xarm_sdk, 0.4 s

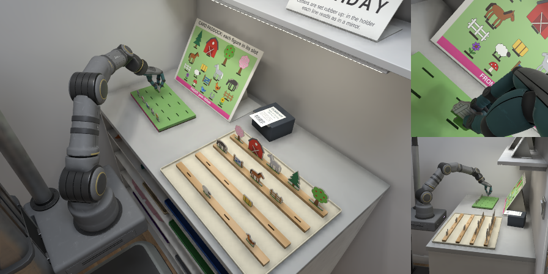R 499 370 78, 8 0 -100, 99 -15 7, 0, tips 14 33 104, 19 43 106, 4 45 105. Base. Camera 37 -617 769, 43 59 -68, 80 -59 -1
arm.set_servo_cartesian([498.5, 370.3, 77.8, 175.7, -0.7, 81.7])
arm.set_gripper_position(0)
arm.move_thumb(13.8, 32.7, 104.2)
arm.move_index(18.9, 42.8, 105.7)
arm.move_middle(4.2, 44.5, 105.0)
base.move(0.0, 0.0, 0.0)

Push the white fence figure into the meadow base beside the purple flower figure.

arm.set_servo_cartesian([479.8, 445.9, 63.3, 175.9, -1.0, 80.8])
arm.move_thumb(16.1, 45.8, 99.2)
arm.move_index(16.9, 32.8, 101.7)
arm.move_middle(3.7, 41.0, 103.1)
base.move(0.2, -0.1, 0.0)
